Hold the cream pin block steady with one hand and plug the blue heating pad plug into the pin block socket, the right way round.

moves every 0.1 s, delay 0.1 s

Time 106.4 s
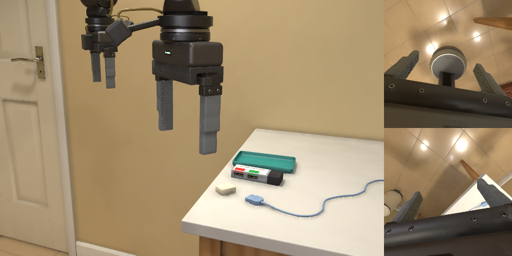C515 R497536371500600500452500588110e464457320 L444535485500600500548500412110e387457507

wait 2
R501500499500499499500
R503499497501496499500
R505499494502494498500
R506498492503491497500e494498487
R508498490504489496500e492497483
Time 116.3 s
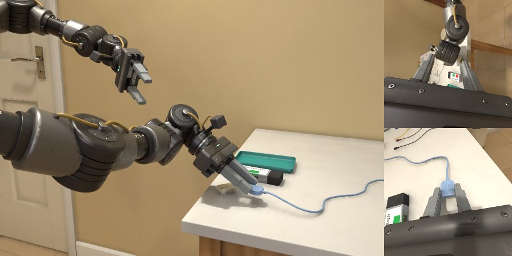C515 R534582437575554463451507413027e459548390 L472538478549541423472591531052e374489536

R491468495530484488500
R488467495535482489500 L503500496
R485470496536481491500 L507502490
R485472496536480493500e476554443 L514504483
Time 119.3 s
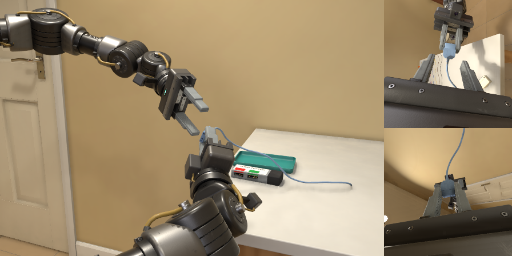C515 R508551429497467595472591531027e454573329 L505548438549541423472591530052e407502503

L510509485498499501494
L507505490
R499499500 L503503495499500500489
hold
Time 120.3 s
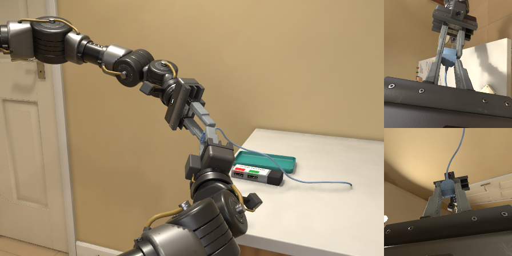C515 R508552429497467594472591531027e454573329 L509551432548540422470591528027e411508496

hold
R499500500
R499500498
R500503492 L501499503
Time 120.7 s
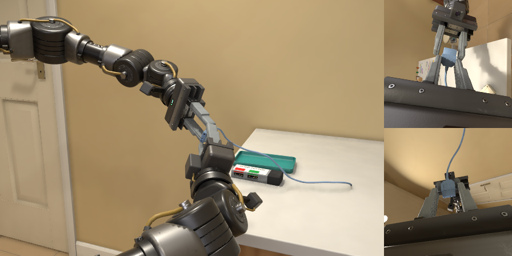C515 R508551429497467594472591531040e454573329 L509551432548540422470591528027e411508496

R501505486499500501532 L502499505
R501508485494498505500
R501509488488495509500 L501500502500499501500
R503511495480493515500 L501501503500495507500
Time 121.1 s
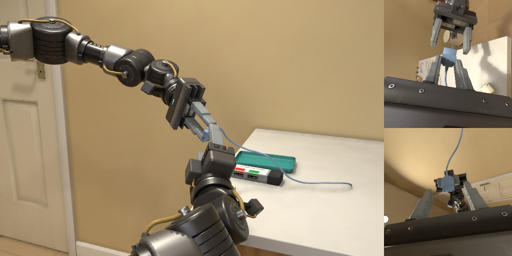C515 R508553425497470595470591528068e453573325 L510551433548540422470591528027e411508496

R505515500474492520500 L501502506499491513500
R508518508470494523500 L501507512498485521500
R511519514468496523500 L499513517497481526500
R513520522468498523500 L497518522496477528500e498488503
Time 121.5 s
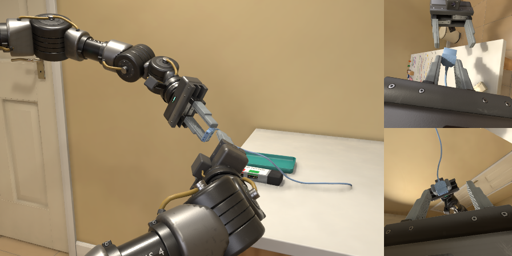C515 R510559425492498600447585497072e461563322 L510552435550546427454586523027e411506496

R514519526468500522500 L495522524496476527500
R513520530467503522500 L493527527496474526500
R513519530466505521500e526441556 L492528529496473525500
R511519528467508519500e522438560 L491529529497472523500
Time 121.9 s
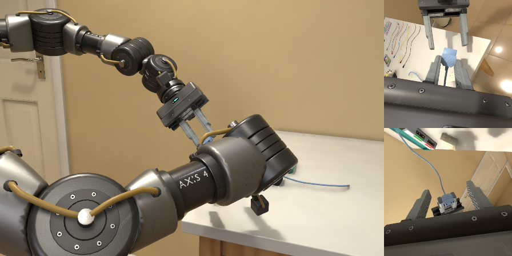C515 R515566434486535593425557467072e473546336 L509560444552561440423564499027e410503498

R511518524468509517500e513431568 L491528528497473522500
R508514516474509513500e503443562 L492523522498478517500
R507509508480507508500e496456553 L494517516498483512500
R503508504485506506500e491470548 L495512511499487508500
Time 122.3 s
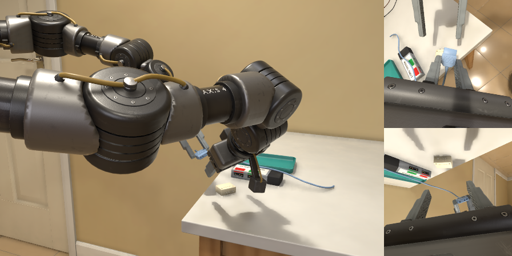C515 R519573443483565574411522460072e479523360 L506571455551573455414540468027e409504499

R503507503487505505500e487475549 L496511509499488507500
R503506504487506505500e485480544 L497510511499488507500
R503506502485507504500 L496512513498486508500
R501506500486506504500 L497509511499487507500
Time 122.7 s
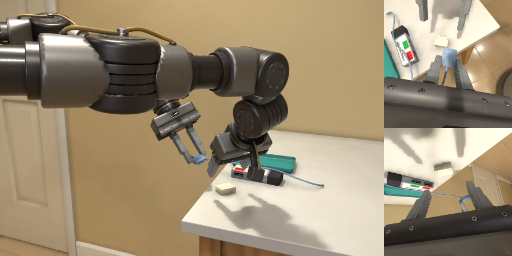C515 R521576445482576563407508464072e475512378 L504575459550578462417530453027e409505499

hold
R500502499497501501500 L500501501
hold
R500501500
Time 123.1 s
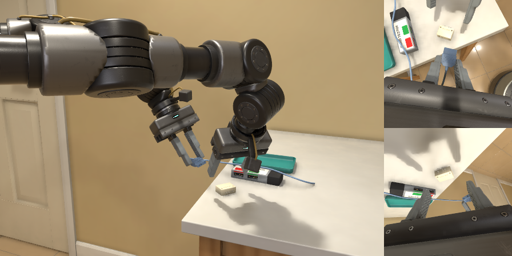C515 R521577445482582554405500468072e473510383 L503578461549581467422525443027e410506499

hold
R498509503
R497518506500501500500 L500500500
R495526510
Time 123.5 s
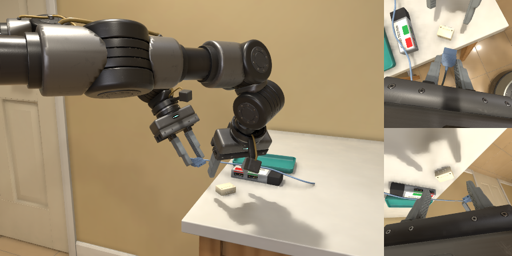C515 R521578445482582554405500468072e473511384 L503578462549581467422525443027e410506499

R496527511
R496524509
R498517506500500500490
R499509503
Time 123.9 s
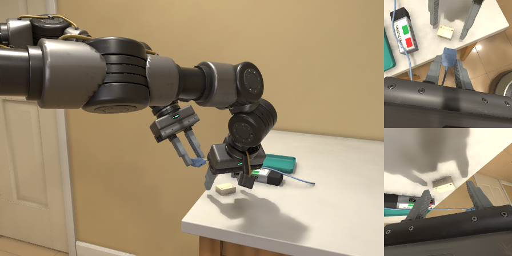C515 R519588449482582554405500469072e471517386 L503578462549581467421525443027e410506499

hold
hold
R500499500500501500460
R500500500500500500460
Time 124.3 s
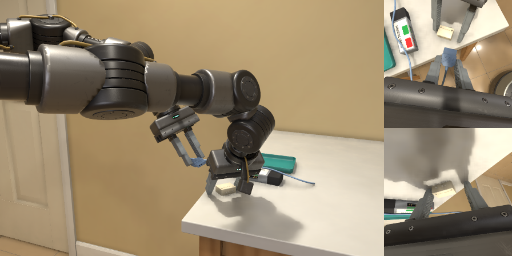C515 R519590450482582554405500469062e470519387 L503578462549581467421525443027e410506499

R500500500500500500460
R500500500500500500490
R500499500500500500490
R500490500500498498490
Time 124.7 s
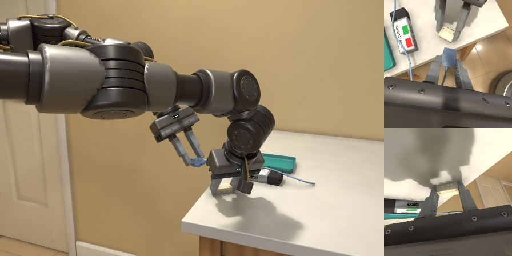C515 R519590450483582554405500470039e470519387 L503578462549581467421525443027e410506499

R498478500500496496500e502485500
R494471500501492492500e505481493 L500499499
R488472499501487489500e515484474 L500499498
R485479498501483487500e520492456 L501499496
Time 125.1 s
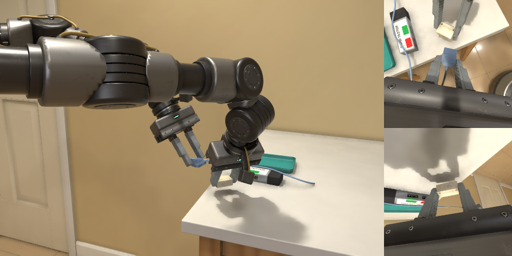C515 R518584450485583554406505465039e471515386 L503578462549581467421525443027e410506499

R486483497502482486500 L503500495
R488491498502486488500 L504500494500499501500
R491494500502490491500 L503499495
L502499496
